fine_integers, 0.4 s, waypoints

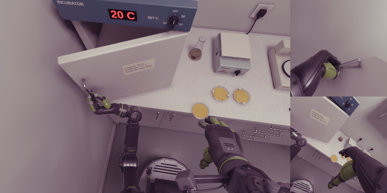R 292 45 1259, 0 0 -100, 100 0 0, 96, tips 15 -12 123, 21 106 124, 4 106 125, -13 107 122, -28 104 102. L 451 468 1117, 59 60 54, 71 -70 1, 0, tips 16 -46 122, 21 -52 125, 6 -46 121, -12 -47 120, -28 -50 109. Camera 233 199 1716, 37 6 -93, 14 -99 -1
29249,4468,125855,-22215,-22206,35,9600,1493,-1202,12307,2112,10563,12425,394,10632,12533,-1256,10667,12163,-2815,10435,10224,45140,46787,111690,-11493,-4872,-21129,0,1572,-4559,12201,2126,-5221,12481,551,-4599,12113,-1205,-4701,11974,-2764,-4966,10925

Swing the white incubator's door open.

29224,4502,125858,-22220,-22215,14,9600,1492,-1200,12307,2112,10562,12425,393,10631,12533,-1256,10666,12164,-2816,10434,10224,36623,41270,111785,-8984,-5449,-19292,0,2481,-8993,8685,1825,-1945,10392,518,-3856,11579,-1246,-4681,12086,-2755,-4957,10923
